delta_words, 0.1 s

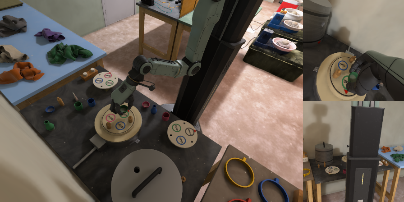R -95 677 481, 0 100 0, -80 0 -59, 35, tips 20 26 149, 30 76 150, 8 84 150, -13 52 68. Base. Camera 816, 6 78 63, 100 -8 0

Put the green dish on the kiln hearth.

R down 2 tipaway 0 close 15t501505499i500497499m500498499r500499502
